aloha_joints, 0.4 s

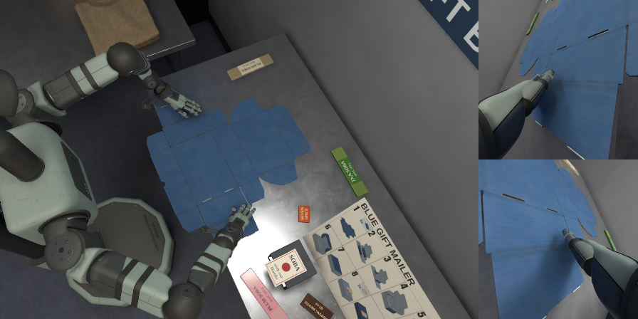R joints 103 53 40 101 17 5 -81, 497 -255 796, -6 -4 -100, 82 56 -7, 25, tips 47 87 62, 23 120 83, 4 129 85, -15 122 82. L joints 108 -1 -31 100 -50 18 -41, 487 257 793, -5 5 -100, -82 56 7, 27, tips 47 -87 63, 23 -121 79, 2 -131 83, -15 -122 82. Torso joints 732. Base. Camera 338 -502 2097, 20 33 -92, 90 -43 4
[1.878, -0.013, -0.538, 1.750, -0.879, 0.307, -0.711, 0.33, 0.047, -0.087, 0.063, 0.023, -0.121, 0.079, 0.002, -0.131, 0.083, -0.015, -0.122, 0.082, 1.796, 0.921, 0.693, 1.765, 0.295, 0.094, -1.412, 0.31, 0.047, 0.087, 0.062, 0.023, 0.120, 0.083, 0.004, 0.129, 0.085, -0.015, 0.122, 0.082, 0.732, 0.000, 0.000, 0.000]

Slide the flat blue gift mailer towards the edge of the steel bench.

[1.892, -0.033, -0.536, 1.844, -0.889, 0.343, -0.761, 0.28, 0.047, -0.087, 0.062, 0.022, -0.120, 0.082, 0.006, -0.124, 0.090, -0.015, -0.121, 0.082, 1.801, 0.957, 0.697, 1.851, 0.330, 0.148, -1.417, 0.27, 0.047, 0.087, 0.062, 0.023, 0.122, 0.079, 0.005, 0.123, 0.091, -0.015, 0.121, 0.082, 0.730, 0.000, 0.000, 0.000]
